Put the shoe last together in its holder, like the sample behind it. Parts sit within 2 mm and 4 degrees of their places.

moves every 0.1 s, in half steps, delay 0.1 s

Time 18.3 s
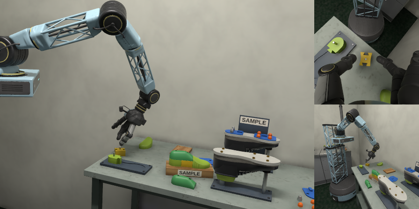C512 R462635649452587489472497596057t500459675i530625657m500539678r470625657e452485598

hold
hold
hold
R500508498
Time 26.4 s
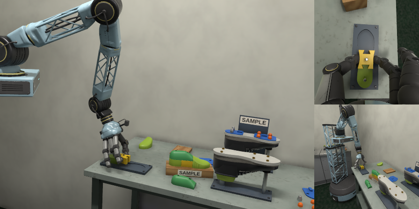C512 R468645612546587481464498407034t500470675i530595676m500527677r470594676e447476587

R500510500
R500512500
R500510500
R500508500
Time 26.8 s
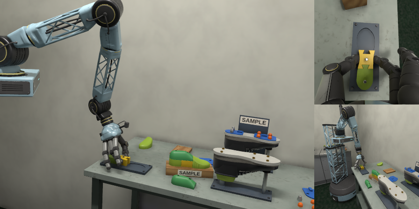C512 R468647612546587481464498407034t500470675i530595676m500527677r470594676e449479587

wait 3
R500500500t500505499m500493498
Rt500502500m500497500
Rt500499500m500501500
hold
R500500500t500499500m500501500
Rt500499500m500501500
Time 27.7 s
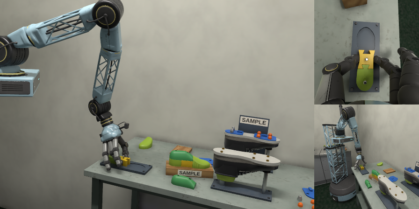C512 R468648612546587481464498407037t500468675i530595676m500529677r470594676e449479587

R500498500t500497500m500503500
R500496500t500492500i500510495m500508500r500510495
R500490500t500489500i500517491m500511500r500517491
R500482500t500487500i500517491m500513500r500517491
R500462500t500487500i500516489m500513500r500516490
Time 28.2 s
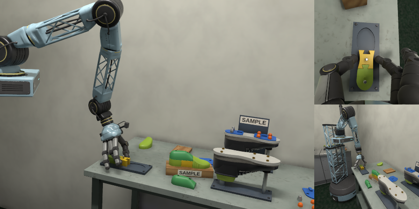C512 R468646612546587481464498407053t500461675i530606670m500537678r470606671e449479587

R500442502500498500500i500514489r500514490
R506426518500492500500i500511491r500512491
R511426535500482500500
R523446560498470500500i500504497
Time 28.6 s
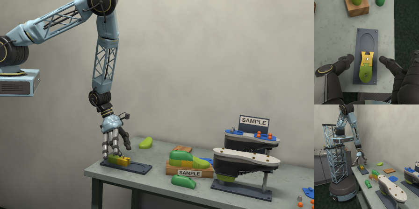C512 R469634615547587483467499405073t500450675i530622659m500547678r470623659e443467589

R529470578498462500500r500501499
R532490590500456502500
R534498589500454502500
R534504587500454500500r500502498
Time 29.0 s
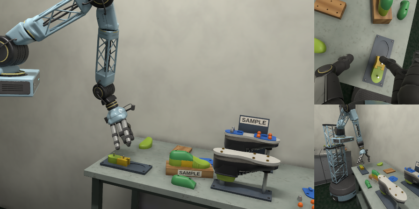C512 R475629631549587495494498400074t500450675i530625657m500548678r470623659e439459596

R534510589500454500500
R532512590500454500500
R534512589502454500500
R534512587502454500500
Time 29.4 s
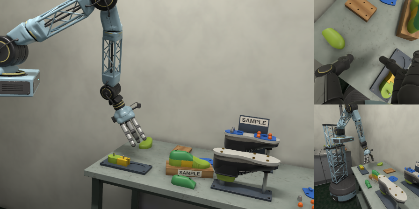C512 R481630649549587510526497404074t500450675i530625657m500548678r470623659e441461603

R534514587502454500500r500503497
R534514589500454500500
R532514590500456500500
R532512586500458500500
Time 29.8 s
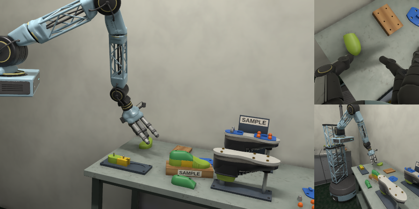C512 R488633668543587525556496417075t500450675i530625657m500548678r470623659e444465608

R531510578502460500500
R526508562502466500500
R520506546502476500500
R513504531502484500500
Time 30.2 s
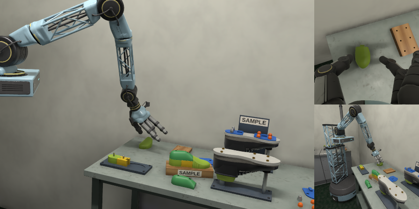C512 R494635683535587535575496434075t500450675i530625657m500548678r470622659e446470613

R508502521502490500500
R503502512500494500500
R503500506
hold
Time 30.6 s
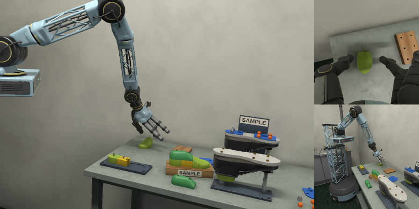C512 R495636687532587538580497440075t500450675i530625657m500548678r470622659e448473614

hold
hold
R496506500500502500500
R494516501500504500500
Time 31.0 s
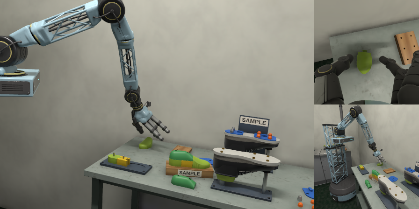C512 R495636687532587538580497439075t500450675i530625657m500548678r470622659e448473614

R494534501
R496550500
R498552500
R500542500
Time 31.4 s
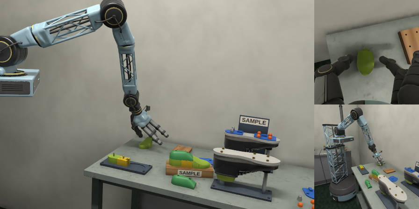C512 R494643687533587537579497438075t500450675i530625657m500548678r470622659e450478615

R500528500
R500520500
R500510500
hold
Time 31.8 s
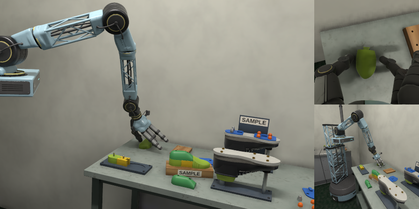C512 R494649687533587537579497438075t500450675i530625657m500548678r470622659e452484615

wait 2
Rt500504500m500497500r500502498
Rt500507500m500493500
Rt500510500m500490500
Rt500512500m500488500r500503497
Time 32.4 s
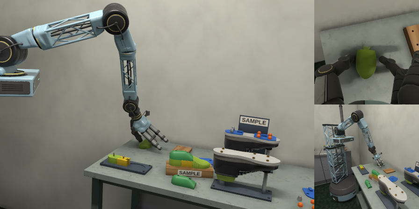C512 R494649687533587537578497438070t500452675i530625657m500545678r470622660e453485615

Rt500503500m500499500
Rt500504499i500498502m500494499r500502498
Rt500508498i500493506m500486497r500499501
Rt500513498m500478495r500495504
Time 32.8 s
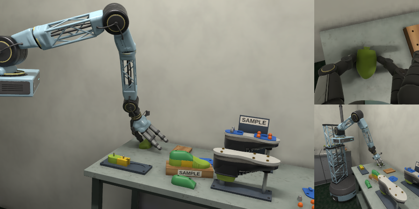C512 R494649687533587537578497438058t500458676i530625657m500540678r470621660e453485615

R500494500t500512498i500492506r500493506
R500486500t500514497i500492506m500479495r500492506
R500470496500498500500i500492506r500493505
R499454490500494500500i500492505r500495504
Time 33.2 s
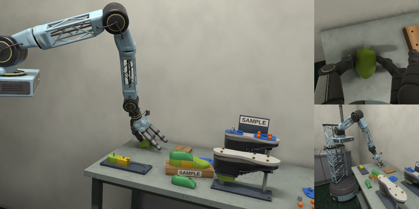C512 R494648687533587537578497438054t500459675i530616664m500537677r470614666e452484615

R498446474500484500500i500492505
R494450456500472500500i500492505
R492458438500460500500i500492505
R492468428502452502500i500492505r500499500
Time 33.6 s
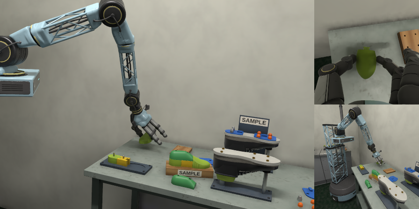C512 R493639683529587540585496447054t500459675i530606671m500537677r470608670e449476607

R491476422502448502500
R493482420500446502500r500497501
R493484422500446502500i500499500r500494503
R491488424500446502500r500493504
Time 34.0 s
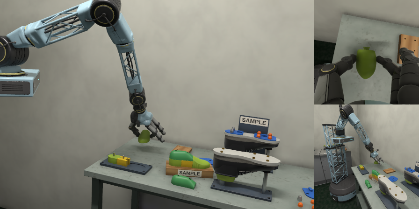C512 R491633668514587548598496479054t500459675i530599675m500537677r470607671e447477581

R491492422502446502500r500492504
R491492422502446502500i500498501
R491494422500446502500
R491492424500446500500i500497501r500496501
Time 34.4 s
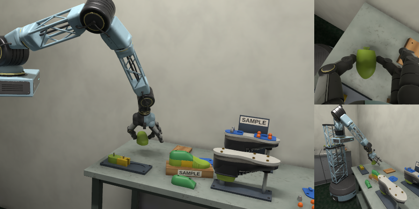C512 R489631652495587550599496516054t500459675i530598675m500537677r470598675e443485560

R491494424500448500500
R491494424500448502500
R491492426500446502500
R492494428500446502500
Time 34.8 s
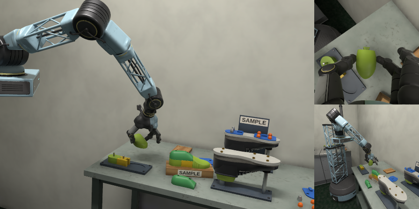C512 R487629637478587545586496551054t500459675i530595676m500537677r470594676e440490550

R489496427498446502500
R489500427498446500500
R492504430498448500500
R490512435498450502500e506526497
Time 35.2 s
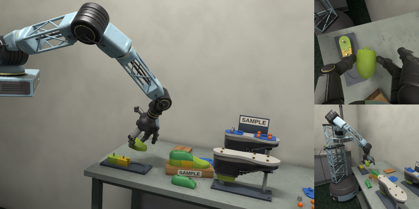C512 R485628621463587533561496579054t500459675i530595676m500537677r470594676e439494547

R493522444498458502500e508530499
R494532460500470500500e510528503
R496534478500482500500e511522507
R497530492e509520505
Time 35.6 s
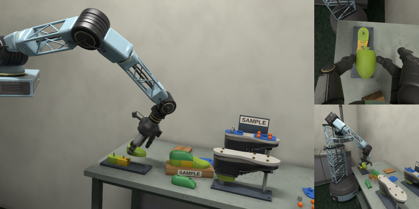C512 R483632609454586521536496593054t500459675i530595676m500537677r470594676e440499546

R500520498
R500510498
R498504500
hold
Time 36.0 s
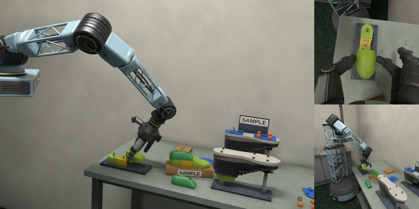C512 R483637608453586520532496595054t500459675i530595676m500537677r470594676e441502546

hold
hold
R500500498498500498500
R500500496498500496500
R498500496498500496500
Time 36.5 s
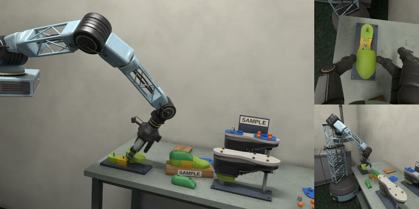C512 R483637608454587519532496595054t500459675i530595676m500537677r470594676e441502547

R498502496500500496500
R500506498
R500508500
R500510500
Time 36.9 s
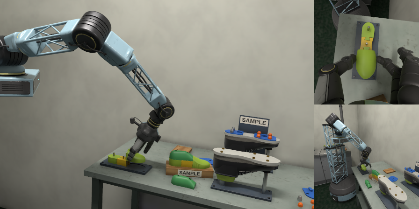C512 R482638607456588518532496595054t500459675i530595676m500537677r470594676e441501546

R500510500
R500510500
R500510502
R500510502
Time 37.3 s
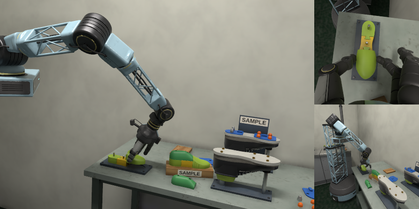C512 R482640607456588519532496595054t500459675i530595676m500537677r470594676e441503546

R500510500
R500510498
R500510498
R500510500
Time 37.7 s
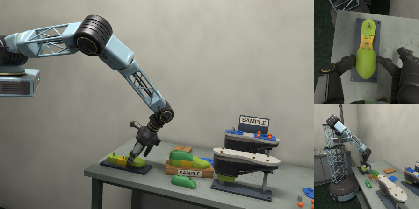C512 R482643607456588519532496595054t500459675i530595676m500537677r470594676e442504547

R500510500
R500510500
R500510500
R500510500
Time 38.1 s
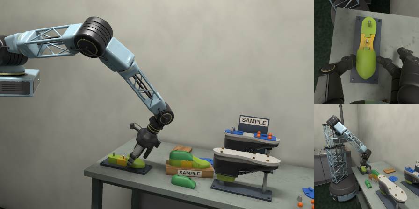C512 R482645607456588519532496595054t500459675i530595676m500537677r470594676e443506547

R500510500
R500508500
hold
hold
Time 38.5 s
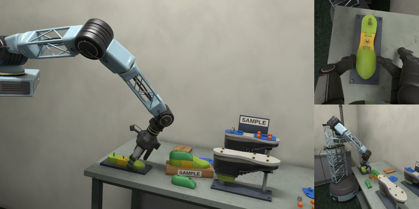C512 R482647607456588519532496595054t500459675i530595676m500537677r470594676e443507547

hold
Rt500507499m500489498
Rt500501500m500499500
Rt500499500m500501500
hold
R498500500t500499500m500501500
Rt500499500i500502499m500501500r500502499
R500498500t500495500i500505497m500505500r500506498
R500496500t500491500i500516491m500509500r500517491
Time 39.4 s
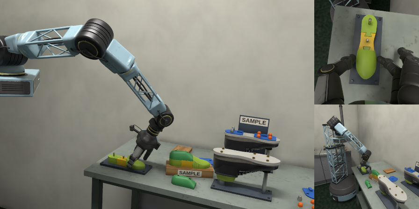C512 R482647607456588518532496595059t500457675i530595676m500540678r470594676e443507547

R500490500t500493500i500520488m500507500r500520489
R500482500t500496500i500519488r500519488e496490496
R500462500i500512491r500514490e491478493
R500442500500502500500i500509493r500509492e485462489
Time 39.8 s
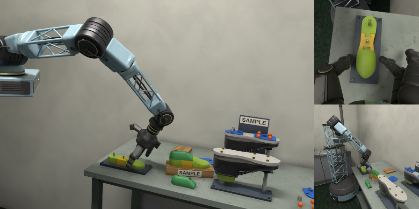C512 R482645607456588518532496595073t500451675i530614665m500547678r470614665e443506547

R506422495500508500500i500507495r500506495
R509414491498518500500i500504497
R521422484498536500500i500502498r500502498
R526440480498550500500
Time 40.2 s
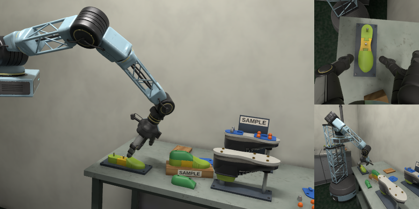C512 R483631606458588520538497593073t500451675i530624658m500547678r470624657e438495545

R532460473498558500500e465470465
R534474473498560500500r500501499e467476467
R534484473498562500500e469478471
R534488475498562500500e474476478
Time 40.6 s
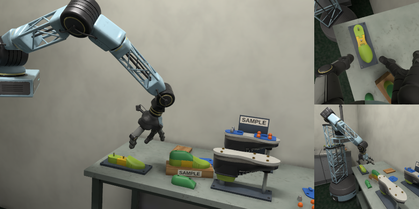C512 R490621602468589533569498572073t500451675i530624657m500547678r470624657e432487539

R534494473496562500500e474476480
R534494475496562500500
R532498475496562500500
R532500475498562500500
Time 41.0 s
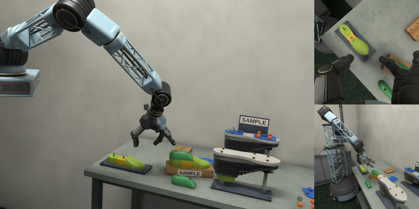C512 R497620597484590541594501535073t500451675i530624657m500547678r470625657e427483536

R534500475498562500500
R534502475496562500500
R534500477496562500500
R532502477496562500500
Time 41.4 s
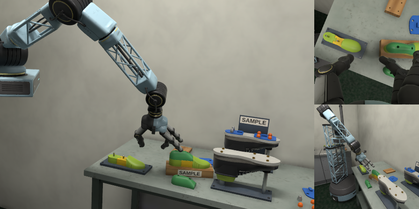C512 R504620592502591542600502492073t500451675i530624657m500547678r470625657e425477536

R534502475498562502500
R534502477498560502500
R534500477498560502500
R534500477498562502500
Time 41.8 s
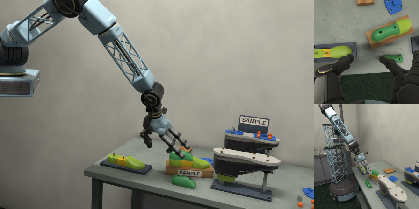C512 R512621587517591537586504450073t500451675i530624657m500547678r470625657e426471542

R534500477498562502500
R534500479498562502500
R534502479498562502500
R534502479498562502500
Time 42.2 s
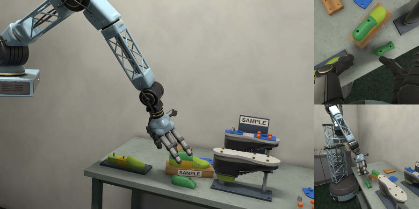C512 R519621582529592526556506418073t500451675i530624657m500547678r470625657e429466553

R536504479500560502500
R536508479500560502500
R536512479500560502500
R538516481500560502500
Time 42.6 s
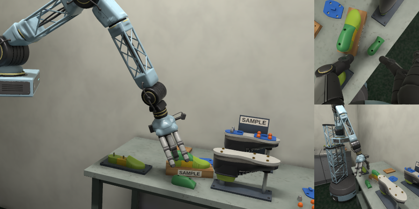C512 R526622577535593513516508402073t500451675i530624657m500547678r470625657e435464568

R535526483500558502500
R531536483500552502500
R523542488498538502500
R515542491498524500500
